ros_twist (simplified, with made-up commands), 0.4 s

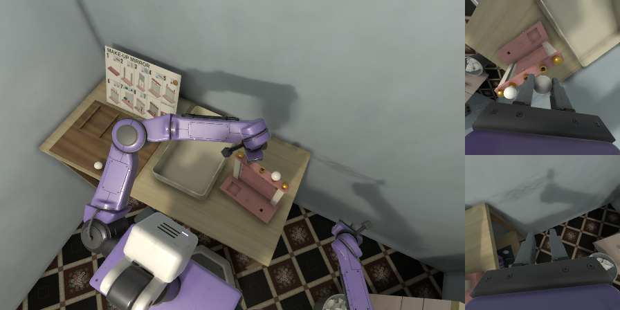R 553 -440 925, 70 -12 -71, -17 -98 -1, 30. L 523 7 1126, 17 3 -99, 74 66 14, 34. Base. Camera 123 -106 1935, 41 19 -89, 50 -87 4

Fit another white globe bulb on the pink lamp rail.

right_twist: {linear: {x: 0.000, y: 0.000, z: 0.000}, angular: {x: 0.00, y: 0.00, z: 0.00}}
right_gripper: {position: 0.030}
left_twist: {linear: {x: 0.019, y: -0.094, z: -0.073}, angular: {x: -0.04, y: 0.31, z: 0.36}}
left_gripper: {position: 0.032}
cmd_vel: {linear: {x: 0.000, y: 0.000}, angular: {z: 0.000}}
